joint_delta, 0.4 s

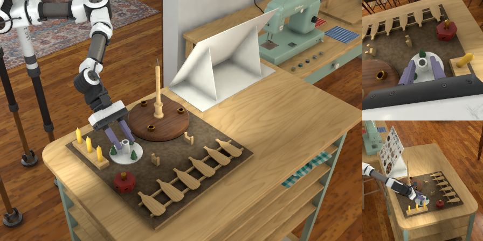R joints -45 95 101 103 136 50 -71, 909 -75 57, 76 -12 -63, -16 -99 0, 38. Torso joints 647. Base. Camera 1611 -748 947, -45 62 -64, 80 60 2

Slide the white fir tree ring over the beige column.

R500501499499494499503465
